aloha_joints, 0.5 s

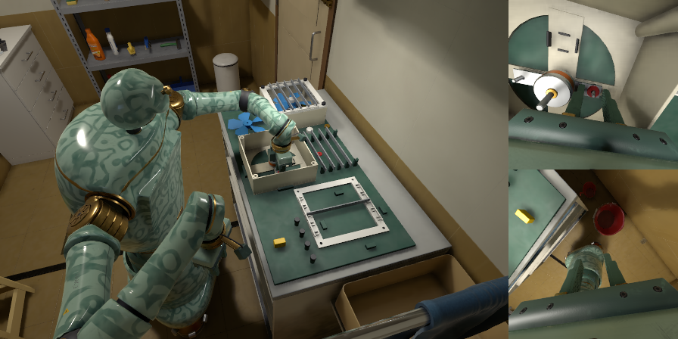R joints 132 63 -97 132 151 -117 118, 387 -251 993, 1 -1 -100, -17 -98 1, 38. L joints 84 41 -67 107 124 -129 -50, 509 189 861, 0 0 -100, 38 -93 0, 31. Torso joints 211. Base. Camera 544 -548 1659, -12 67 -73, 99 14 -4
[1.466, 0.710, -1.174, 1.866, 2.170, -2.250, -0.867, 0.28, 2.312, 1.099, -1.693, 2.295, 2.630, -2.048, 2.062, 0.34, 0.211, 0.000, 0.000, 0.000]

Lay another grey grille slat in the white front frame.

[1.511, 0.712, -1.187, 1.867, 2.218, -2.265, -0.848, 0.26, 2.312, 1.099, -1.693, 2.296, 2.630, -2.048, 2.062, 0.34, 0.211, 0.000, 0.000, 0.000]
